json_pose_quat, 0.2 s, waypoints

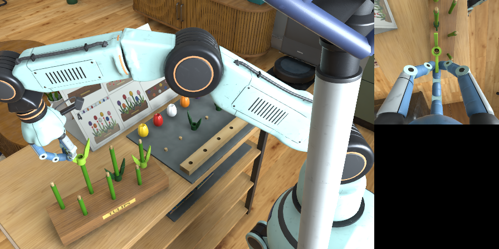R 462 374 229, -5 -18 -98, -72 68 -9, 1, tips 0 -10 147, 9 6 147, -4 3 144. Base. Camera -118 590 833, 48 -55 -68, -76 -65 0
{"arm": {"position": [0.462, 0.374, 0.229], "rotation": [0.059, 0.391, -0.916, 0.074], "gripper": 0.001, "thumb": [0.000, -0.010, 0.147], "index": [0.009, 0.006, 0.147], "middle": [-0.004, 0.003, 0.144]}, "base": [0.000, 0.000, 0.000]}

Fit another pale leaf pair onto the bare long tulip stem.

{"arm": {"position": [0.462, 0.374, 0.216], "rotation": [0.050, 0.391, -0.917, 0.062], "gripper": 0.000, "thumb": [0.000, -0.005, 0.145], "index": [0.005, 0.001, 0.145], "middle": [-0.004, 0.002, 0.144]}}
